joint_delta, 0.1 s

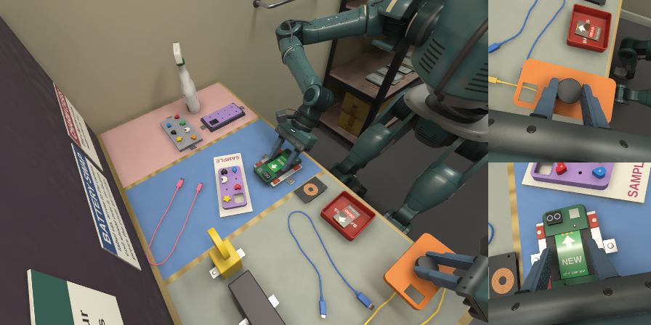R joints 73 46 -89 114 -140 71 74, 522 -159 35, 60 4 -80, 5 -100 -1, 49. L joints 49 48 -30 92 -88 96 -53, 494 242 117, 5 -56 -83, -100 -9 0, 32. Torso joints 261. Base. Camera 814 172 584, -29 -55 -78, -84 54 -7

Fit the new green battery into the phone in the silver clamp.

R501500501496507498495501 L500500500500500500500468 B500500500
